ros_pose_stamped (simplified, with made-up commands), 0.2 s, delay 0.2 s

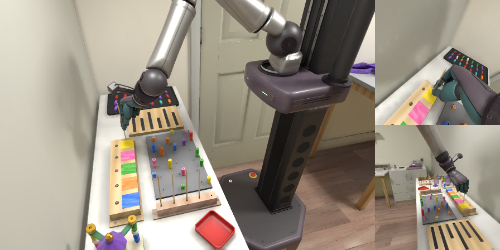R 632 -16 119, 33 7 -94, 20 -98 0, 0, tips 16 40 125, 16 54 126, 6 44 69, -10 41 61, -21 41 55. Base. Camera 614 699 611, -23 -78 -59, -96 29 -1
pose: {position: {x: 0.6316, y: -0.0161, z: 0.1191}, orientation: {x: -0.980, y: -0.100, z: -0.170, w: 0.019}}
gripper: {position: 0.0000}
thumb: {thumb_x: 0.0156, thumb_y: 0.0400, thumb_z: 0.1250}
index: {index_x: 0.0163, index_y: 0.0540, index_z: 0.1256}
middle: {middle_x: 0.0063, middle_y: 0.0437, middle_z: 0.0686}
ring: {ring_x: -0.0096, ring_y: 0.0409, ring_z: 0.0608}
little: {little_x: -0.0211, little_y: 0.0405, little_z: 0.0551}
base: {forward: 0.0000, left: 0.0000, turn_left: 0.000}

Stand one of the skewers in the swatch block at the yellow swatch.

pose: {position: {x: 0.6691, y: -0.0265, z: 0.1092}, orientation: {x: -0.980, y: -0.100, z: -0.173, w: 0.018}}
thumb: {thumb_x: 0.0166, thumb_y: 0.0459, thumb_z: 0.1234}
index: {index_x: 0.0165, index_y: 0.0487, index_z: 0.1235}
middle: {middle_x: 0.0063, middle_y: 0.0437, middle_z: 0.0690}
ring: {ring_x: -0.0097, ring_y: 0.0410, ring_z: 0.0606}
little: {little_x: -0.0207, little_y: 0.0406, little_z: 0.0550}
base: {forward: -0.0001, left: 0.0000, turn_left: 0.000}
